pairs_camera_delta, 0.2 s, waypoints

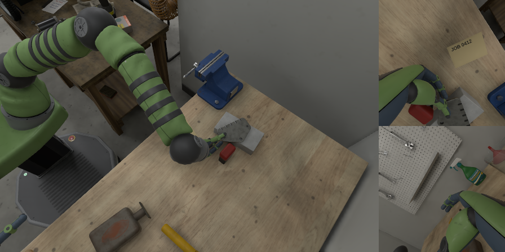R -336 259 457, 87 -43 24, 49 78 -39, 118, tips 15 -28 141, 23 110 144, 6 110 144. L 107 43 759, 71 -32 63, 32 -65 -69, 20, tips 14 -24 146, 23 -59 144, 6 -60 144. Camera 748, 0 -47 -88

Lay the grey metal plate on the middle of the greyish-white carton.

R: position x=+0 y=+0 z=+0 rotation rx=+0.0 ry=+0.1 rz=+0.0 | L: position x=-31 y=-16 z=-12 rotation rx=+1.7 ry=+0.0 rz=+3.7 grip=+29 thumb thumb_x=+0 thumb_y=+17 thumb_z=+0 index index_x=+0 index_y=-16 index_z=+0 middle middle_x=+0 middle_y=-16 middle_z=+0
